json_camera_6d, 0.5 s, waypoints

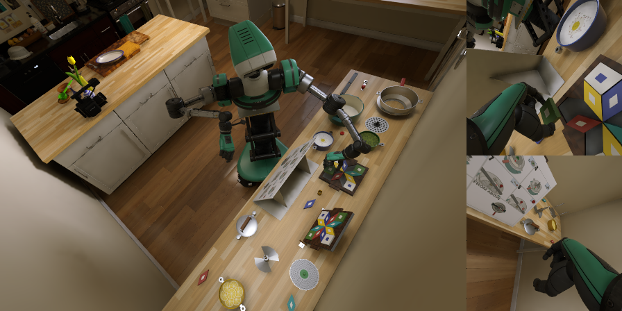R -39 6 1236, -25 65 72, 33 75 -57, 28, tips 15 17 124, 15 77 125, 6 44 74, -10 40 66, -21 39 60. L 532 71 1250, -3 82 57, 74 40 -54, 28, tips 16 -17 124, 15 -76 125, 6 -45 62, -10 -43 56, -22 -42 51. Base. Camera 1260, -19 -54 -82
{"right": {"position": [-0.039, 0.006, 1.236], "rotation": [0.909, -0.098, 0.404, 0.333, 0.753, -0.567], "gripper": 0.028, "thumb": [0.015, 0.017, 0.124], "index": [0.015, 0.077, 0.125], "middle": [0.006, 0.044, 0.074], "ring": [-0.010, 0.040, 0.066], "little": [-0.021, 0.039, 0.060]}, "left": {"position": [0.532, 0.071, 1.250], "rotation": [0.672, -0.410, 0.616, 0.740, 0.404, -0.538], "gripper": 0.028, "thumb": [0.016, -0.017, 0.124], "index": [0.015, -0.076, 0.125], "middle": [0.006, -0.045, 0.062], "ring": [-0.010, -0.043, 0.056], "little": [-0.022, -0.042, 0.051]}, "base": [0.000, 0.000, 0.000]}

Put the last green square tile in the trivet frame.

{"right": {"position": [-0.039, 0.006, 1.236], "rotation": [0.909, -0.097, 0.404, 0.333, 0.753, -0.567], "gripper": 0.029, "thumb": [0.015, 0.017, 0.124], "index": [0.015, 0.077, 0.125], "middle": [0.006, 0.044, 0.074], "ring": [-0.010, 0.040, 0.066], "little": [-0.021, 0.039, 0.060]}, "left": {"position": [0.541, 0.094, 1.285], "rotation": [0.672, -0.410, 0.617, 0.740, 0.402, -0.540], "gripper": 0.013, "thumb": [0.017, -0.032, 0.121], "index": [0.017, -0.061, 0.123], "middle": [0.006, -0.045, 0.063], "ring": [-0.011, -0.042, 0.056], "little": [-0.021, -0.041, 0.051]}, "base": [0.000, 0.000, 0.000]}
